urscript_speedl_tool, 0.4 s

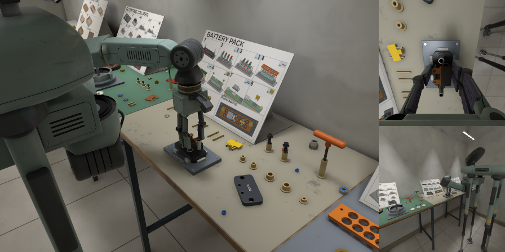R -16 493 750, 1 100 -2, -81 0 -58, 45. Base. Camera 572, -3 52 86, 100 5 0

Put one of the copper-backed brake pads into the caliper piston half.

speedl(in_tool([-0.001, 0.000, 0.019, 0.00, 0.00, 0.00]), a=5)
rq_move(178)
set_base([0.000, 0.000, 0.000])
